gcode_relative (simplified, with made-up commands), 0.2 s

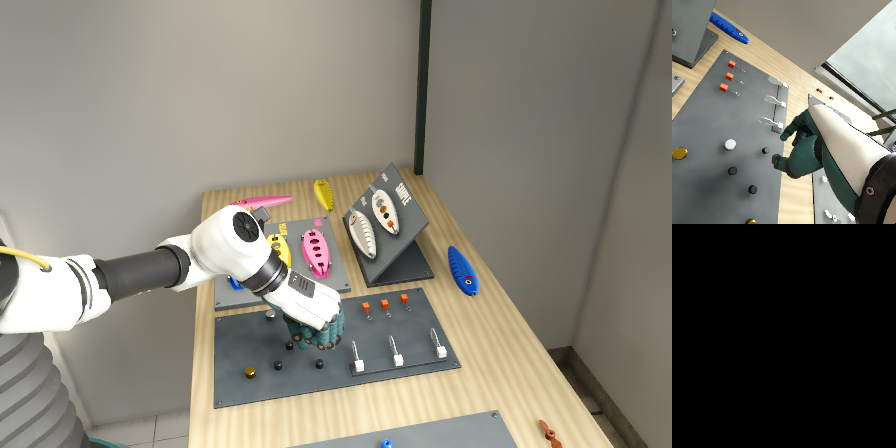R 321 -596 58, 0 0 -100, 49 -87 0, 13, tips 15 27 124, 15 67 125, 6 43 74, -10 40 66, -22 39 60. Base. Camera -148 -978 646, 69 49 -53, 56 -83 -4

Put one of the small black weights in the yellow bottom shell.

G91 G1 X2.0 Y0.4 Z-14.1 A0.0 B0.0 C0.0 S12.7
